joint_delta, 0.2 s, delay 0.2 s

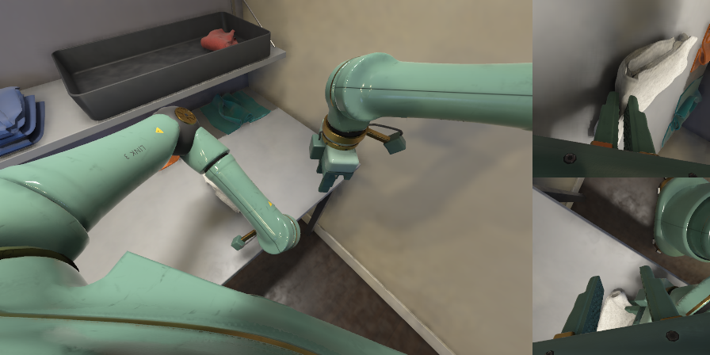R joints 106 18 -99 106 126 -98 14, 411 -25 215, 0 0 -100, -97 -23 0, 41. L joints 81 10 -127 110 98 -140 127, 384 157 28, 50 57 -65, 44 48 76, 7. Torso joints 339. Base. Head 17 54. Camera 135 22 565, 55 17 -81, 30 -95 0

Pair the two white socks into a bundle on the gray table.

L510510503510501501493524 B500500500
